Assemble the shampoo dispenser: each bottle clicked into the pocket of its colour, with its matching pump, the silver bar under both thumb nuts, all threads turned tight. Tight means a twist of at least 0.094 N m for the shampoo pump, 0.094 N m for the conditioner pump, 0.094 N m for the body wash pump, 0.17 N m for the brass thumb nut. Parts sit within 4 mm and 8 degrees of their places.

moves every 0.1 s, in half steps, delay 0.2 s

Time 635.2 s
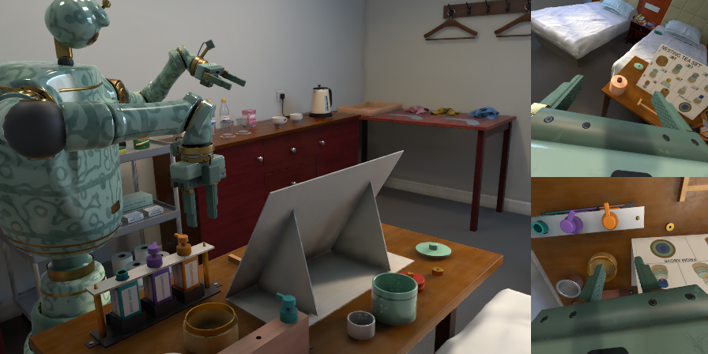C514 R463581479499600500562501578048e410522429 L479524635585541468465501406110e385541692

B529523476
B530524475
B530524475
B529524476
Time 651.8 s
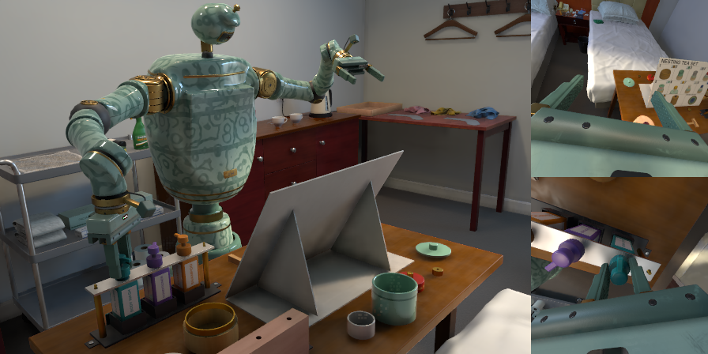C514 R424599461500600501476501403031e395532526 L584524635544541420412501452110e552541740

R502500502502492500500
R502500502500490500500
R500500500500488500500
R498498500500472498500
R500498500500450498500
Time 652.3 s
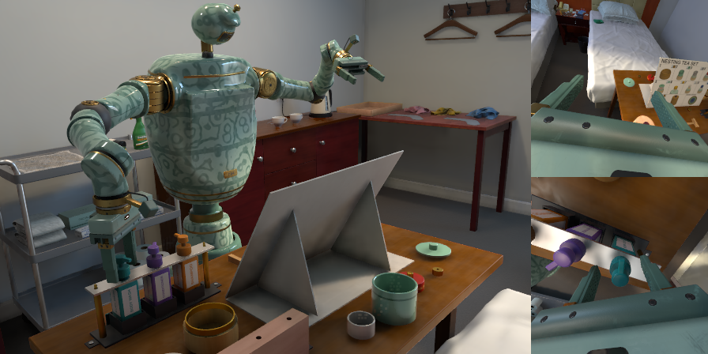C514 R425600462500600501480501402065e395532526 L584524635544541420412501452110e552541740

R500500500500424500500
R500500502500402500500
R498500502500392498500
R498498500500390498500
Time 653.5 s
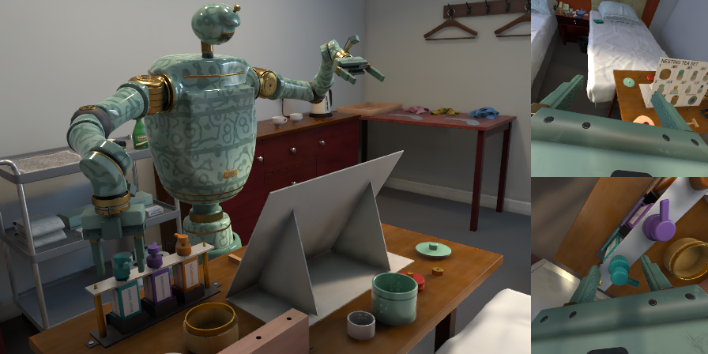C514 R424600461500600502597500524065e394535526 L584524635544541420412501452110e552541740

R498500500500390498500
R500498500500390498500e502496500
R500500502498388500500
R500498500498390500500
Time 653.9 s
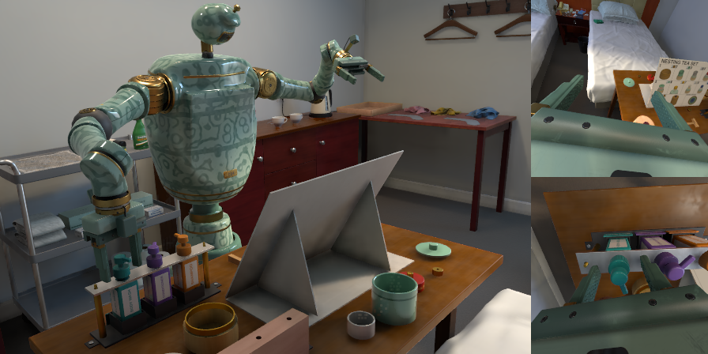C514 R425600461500600502549498587065e395537526 L584524635544541420412501452110e552541740

R498500500500390498500
R500500500500392498500
R500500502500392498500
R500498502500390498500
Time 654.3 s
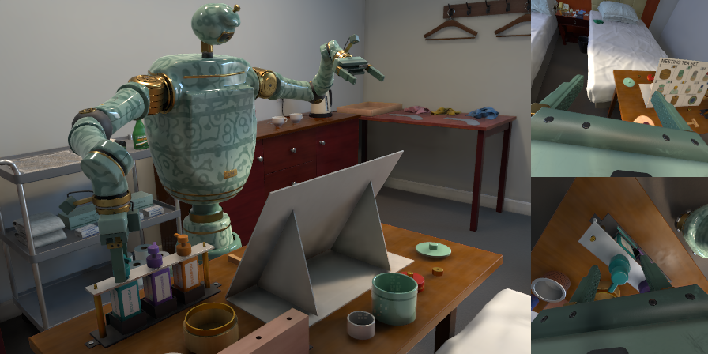C514 R425600461500600502469498595065e395537526 L584524635544541420412501452110e552541740

R500498500498390498500
R500500500498390498500
R498500500500392498500
R500500500500394498500e502496500
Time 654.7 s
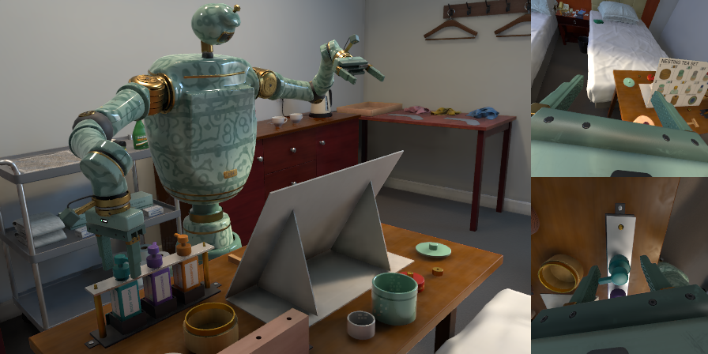C514 R425600462500600502409499542065e395539527 L584524635544541420412501452110e552541740

R500498500498412500500
R500498502498438500463
R500500502500464500500
R498500500500482500500
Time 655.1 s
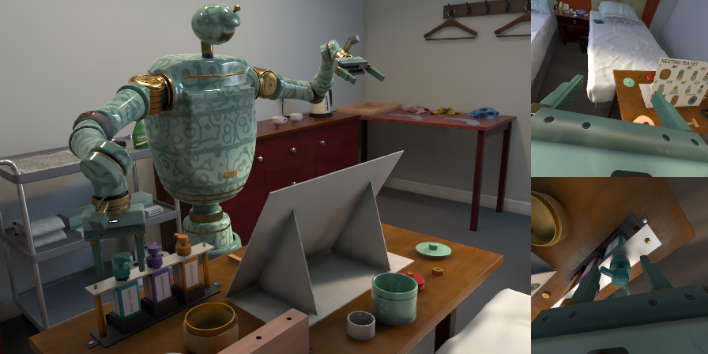C514 R425600461500600502405501468065e395539527 L584524635544541420412501452110e552541740

hold
hold
R502500500500502498496
hold
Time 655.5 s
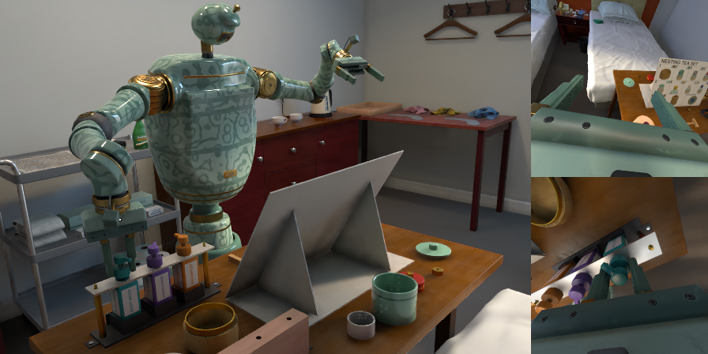C514 R424600462500600502413500452031e395539527 L584524635544541420412501452110e552541740

R502500500500504500500
R502500500500524500500
R502500500500552500500
R500500500500580500500
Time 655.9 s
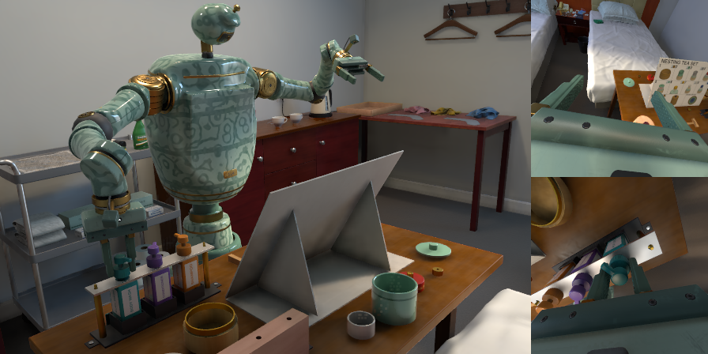C514 R424600462500600502412501452031e395539527 L584524635544541420412501452110e552541740

R500500500500602500500
R500500500500610502500
R500500500500610502500
R500500500502612502500
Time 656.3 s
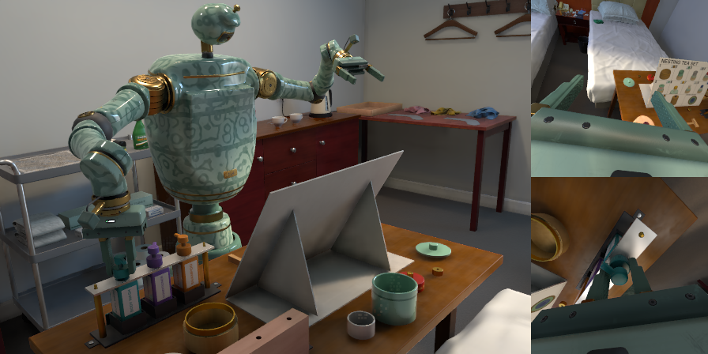C514 R424600462500600502400500507031e395539527 L584524635544541420412501452110e552541740

R500500500502610502500
R500500500502610502500
R500500500502610502500e502488498
R500500500502612502500
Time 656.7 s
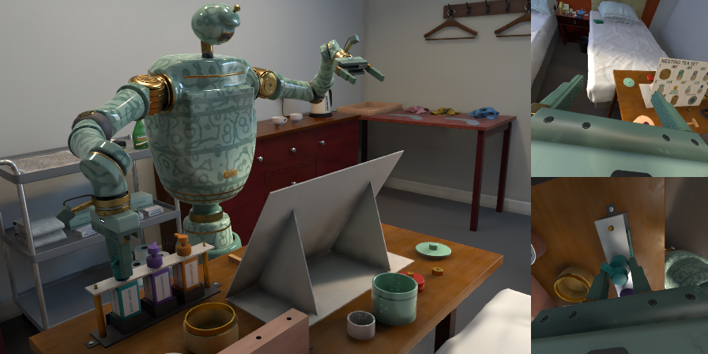C514 R425600461501600501438499578031e395538527 L584524635544541420412501452110e552541740

R500500502502610502500
R500500502502610502500
R500500502502610502500
R500500502502610502500
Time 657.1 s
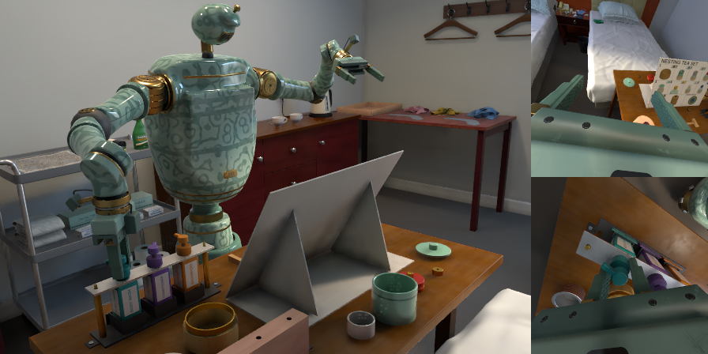C514 R425600461500600501505499600031e394537526 L584524635544541420412501452110e552541740

R500500502502610500500
R500500502502610500500
R500500502502612502500
R502500502502612502500e502488500
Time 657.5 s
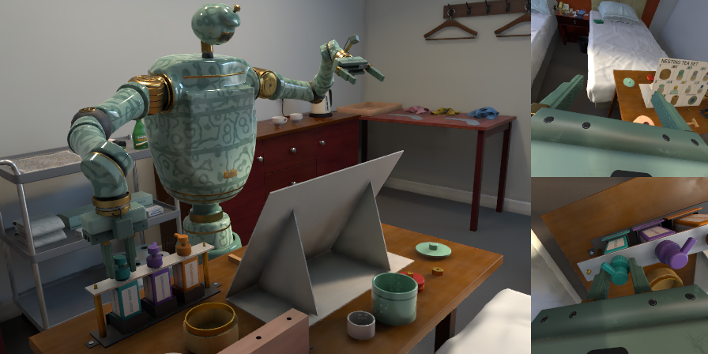C514 R424600461500600501583499556031e395536526 L584524635544541420412501452110e552541740

R502498502500612502500
R502498502500612502500
R502498502502610502500
R502498502502610502500
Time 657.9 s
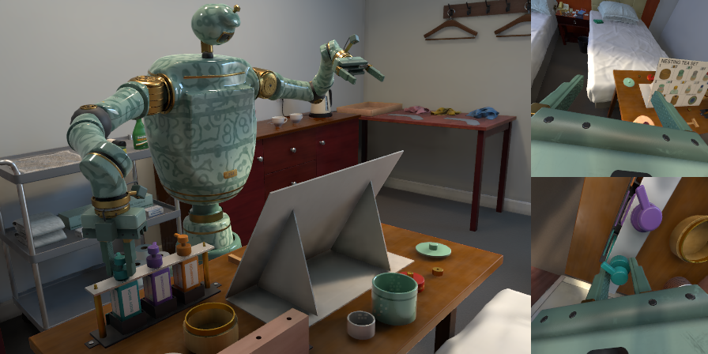C514 R424600461500600502597500475031e395535526 L584524635544541420412501452110e552541739

R502498502502610502500
R502498502502610502500
R502498502502608502500
R502498502502590502500
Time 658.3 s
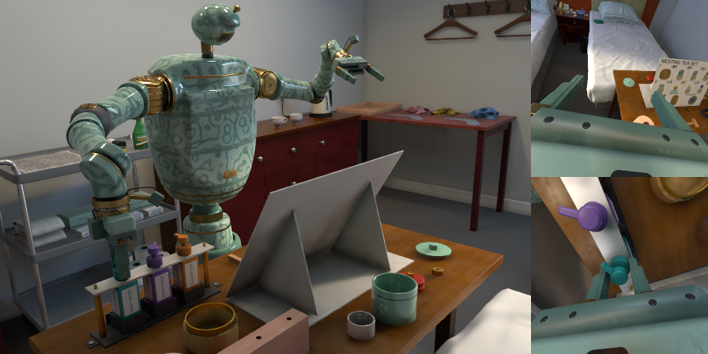C514 R424600461500600502547501412031e395534526 L584524635544541420412501452110e552541739

R502498502500568500500
R502498502500538500500e503492496
hold
hold
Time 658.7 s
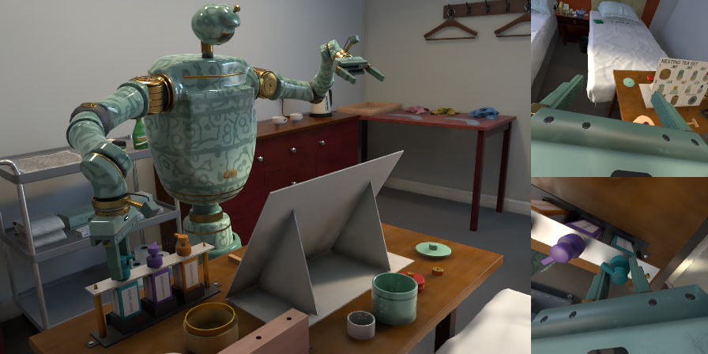C514 R424600461500600501482501402031e394533526 L584524635544541420412501452110e552541739

hold
R502498500500496500534
R502498500500494500500
R502498502500492500500
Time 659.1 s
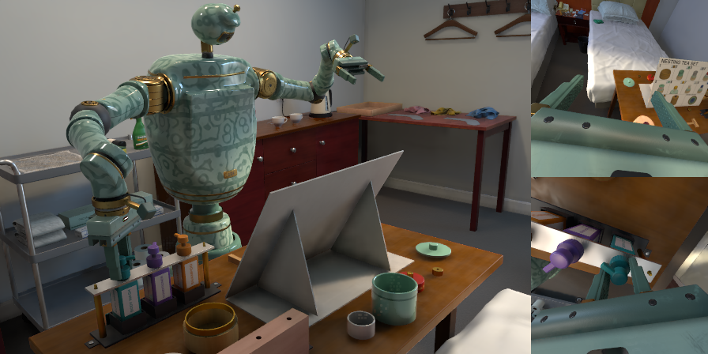C514 R424600461500600502477501403031e395532526 L584524635544541420412501452110e552541740

R500500502500486500500
R498500500500456498500
R498500500500422498500
R500500502500402500500
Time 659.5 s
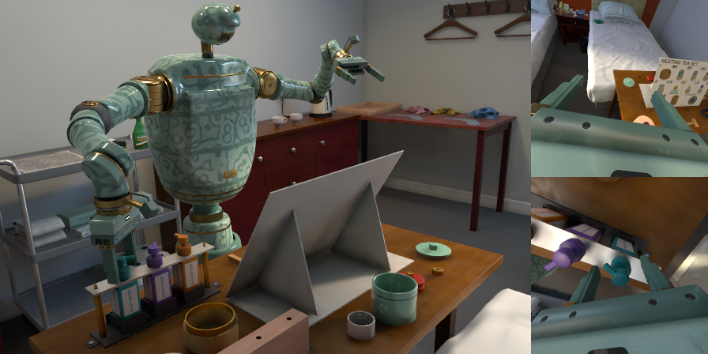C514 R425600462500600501481501402065e395533526 L584524635544541420412501452110e552541740

R500498502500394500500
R498498500500390498500
R500498500500388498500
R500500500500390498500
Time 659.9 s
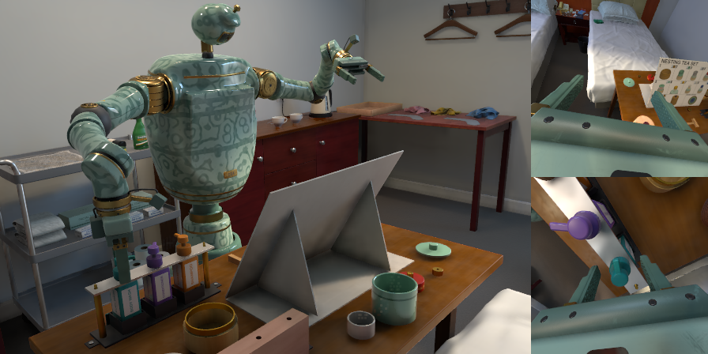C514 R425600462500600502549502413065e395534526 L584524635544541420412501452110e552541740

R500500500500390498500e502500500
R500500500500388498500
R500498500500390498500
R498498502500388498500
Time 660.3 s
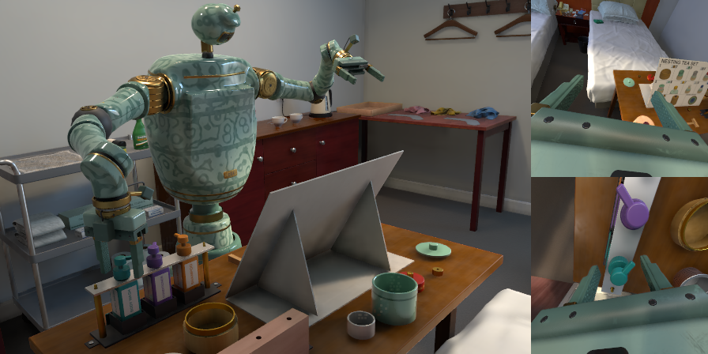C514 R425600461500600502597500478065e395535526 L584524635544541420412501452110e552541740

R498500502498390498500
R498500500498390498500
R500500500500390500500
R500498500500388500500
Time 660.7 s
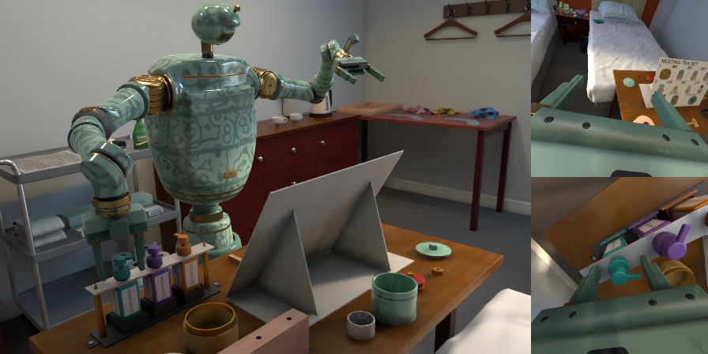C514 R425600461500600502588499548065e395536526 L584524635544541420412501452110e552541740

R500498500498388498500e498498498
R500498502498390498500
R500498502500392498500
R500500500500398498500
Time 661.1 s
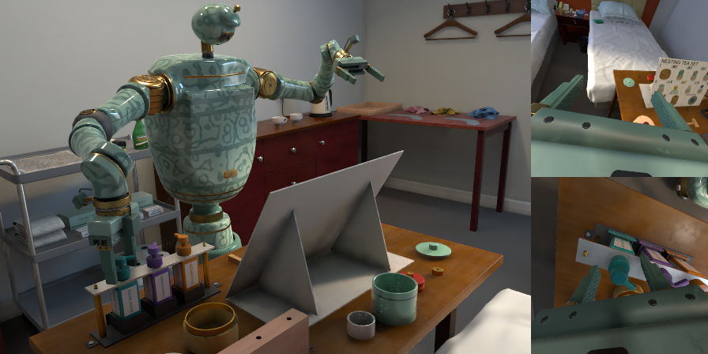C514 R425600461500600502524498597065e395537526 L584524635544541420412501452110e552541740

R500500500500408500463
R498500500498440500500
R500500500500472500500
R500498500500490500500
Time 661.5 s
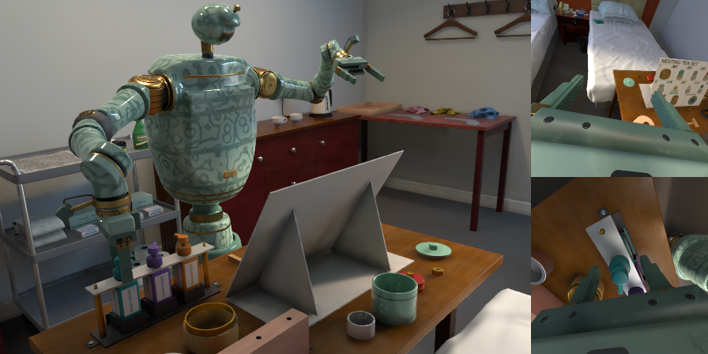C514 R425600461500600502442498581053e395538526 L584524635544541420412501452110e552541740

hold
R500498500500520500496
R500500500500546500500
R500500500500576500500
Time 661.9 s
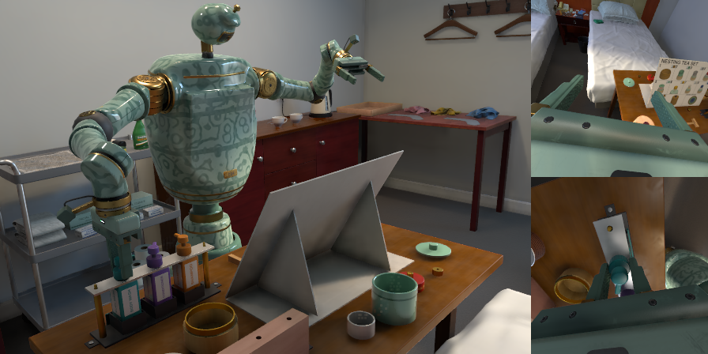C514 R425600462500600502431499573032e395538527 L584524635544541420412501452110e552541740

R500500500500598502500
R500500500500608502500e498490498
R500500502500610502500
R498500502500612502500
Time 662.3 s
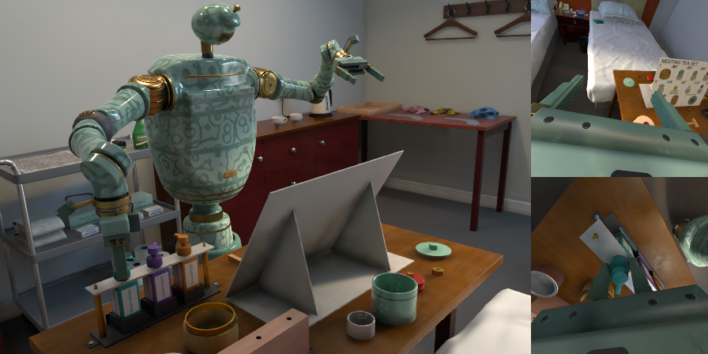C514 R425600461500600502477498597032e395538526 L584524635544541420412501452110e552541740

R500500502502610502500
R500500502502610502500
R500500502500610502500
R500500502500610502500
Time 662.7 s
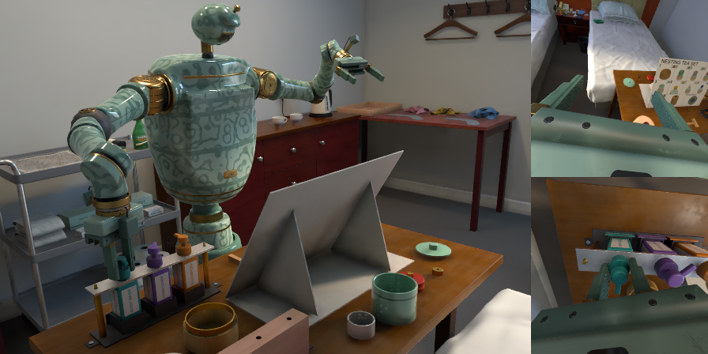C514 R425600461500600502556499583032e395537526 L584524635544541420412501452110e552541740

R500498502500608502500
R500498502502608502500e502490500
R501498504502612502500
R501498504500610502500
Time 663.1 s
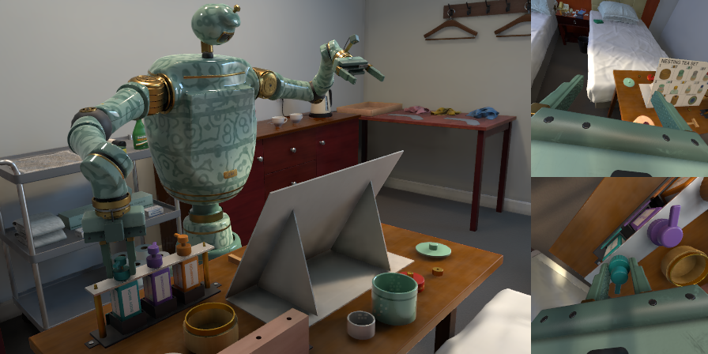C514 R424601461500600501599500515032e395536526 L584524635544541420412501452110e552541739

R502498502500608502500
R502500502502612502500
R502498502502612502500
R502500502502610502500
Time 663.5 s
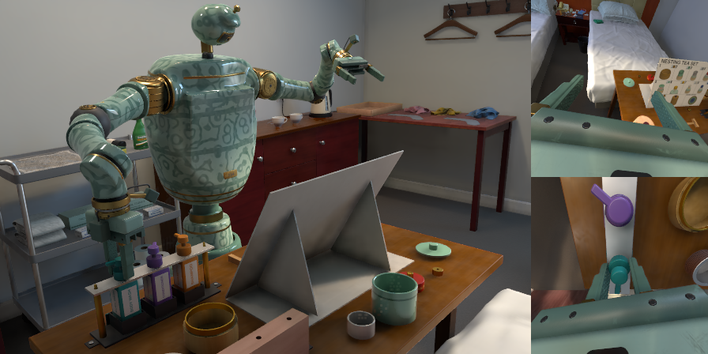C514 R424601461500600501584501446032e395535526 L584524635544541420412501452110e552541739

R504498503500604500500e500488498
R504498503500588500500
R504498503502564500500
R502498502502536500505
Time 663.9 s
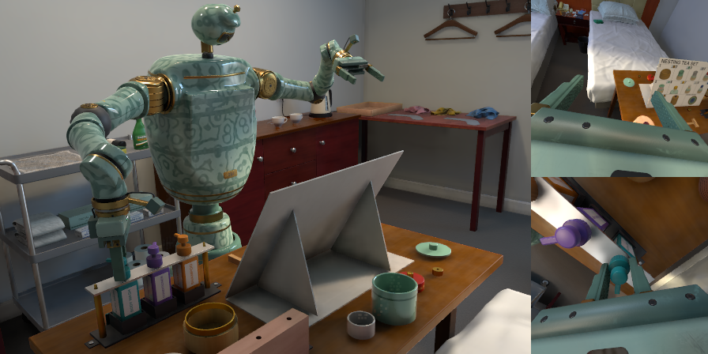C514 R424601461500600501508501400032e395533526 L584524635544541420412501452110e552541739

hold
hold
hold
hold
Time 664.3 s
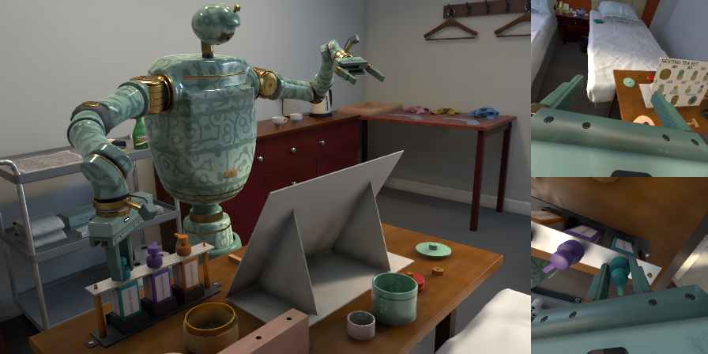C514 R425601461500600502478502402031e395533526 L584524635544541420412501452110e552541740

R500498502500504500517
R498498502500508502500
hold
R500500500
hold
